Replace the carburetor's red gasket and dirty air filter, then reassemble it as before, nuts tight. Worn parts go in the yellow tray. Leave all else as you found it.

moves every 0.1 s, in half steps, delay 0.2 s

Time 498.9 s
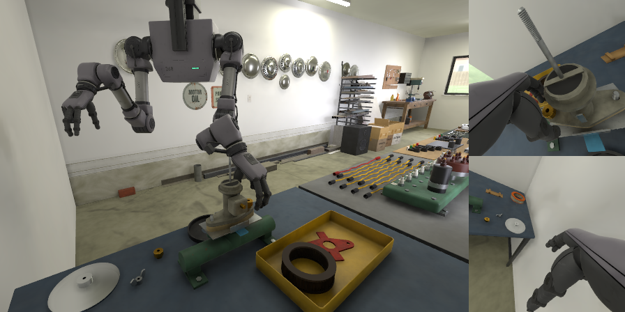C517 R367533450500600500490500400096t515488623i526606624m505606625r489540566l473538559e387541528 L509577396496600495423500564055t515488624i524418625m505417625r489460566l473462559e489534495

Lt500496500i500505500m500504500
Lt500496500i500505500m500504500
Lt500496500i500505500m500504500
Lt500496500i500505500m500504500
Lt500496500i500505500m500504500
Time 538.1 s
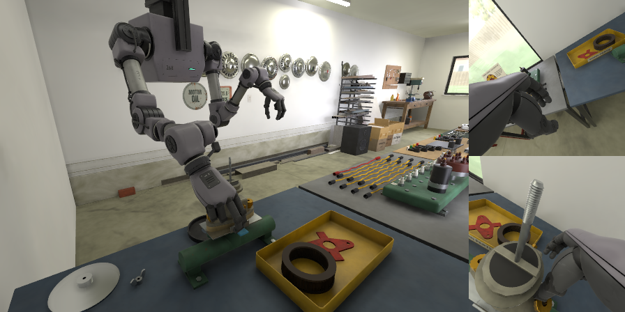C517 R496576371516598513563500422066t517504624i524584625m505584625r489540566l473537559e424527449 L547533522500600500424500565036t515479625i523428626m505427626r489460566l473462559e479541566

R445508500t487491497
R443508517t482491497
R457508529t479487496
R474514538t477485496
R494516529t476483497
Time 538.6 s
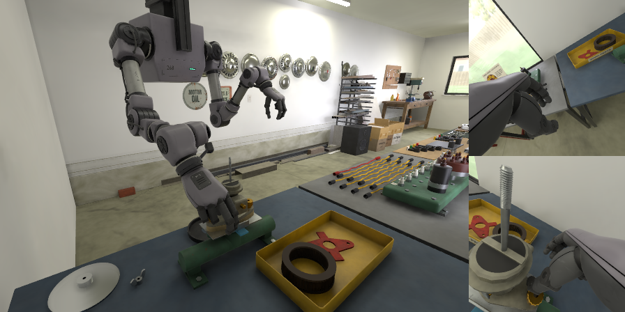C517 R491575371518598512561498421053t529516623i524584625m505584625r489540566l473537559e418529450 L548533522500600500424500565036t515479625i523428626m505427626r489460566l473462559e479541566

R513514510t482487498
R532502485t492501499
R528498471t505507503
R507496462t507515503
R486496454t505520502
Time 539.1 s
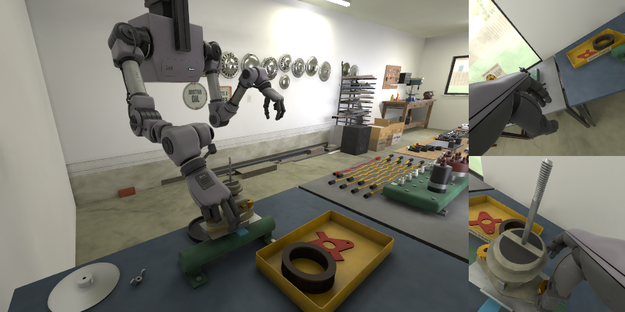C517 R493578374515598514563501422076t507494621i524584625m505584625r489540566l473537559e421529451 L546533523500600500424500565036t515479625i523428626m505427626r489460566l473462559e479541565

R469496464t497521501
R450500485t490515500
R455506518t491504500
R477508541t495498500
R506504540t499494501
